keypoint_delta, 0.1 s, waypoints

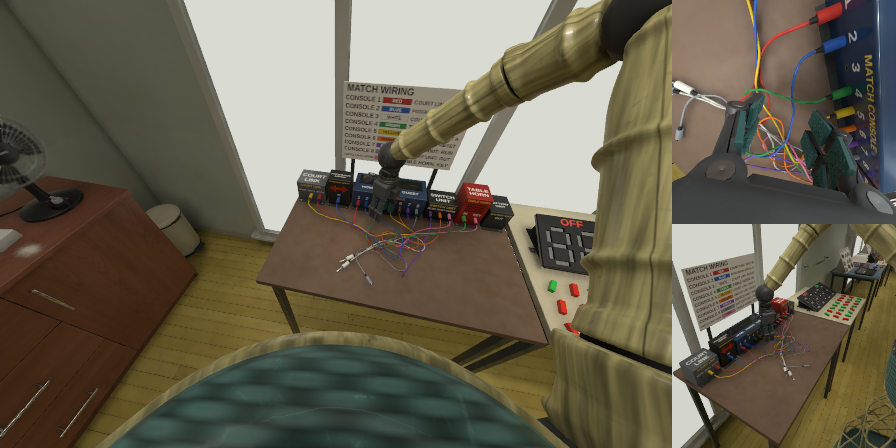R 171 592 603, 1 100 -1, 75 0 66, 60. Base. Camera 697, 0 74 67, 100 0 0

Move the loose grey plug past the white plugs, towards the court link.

R493494474519500477478502520 B500500500
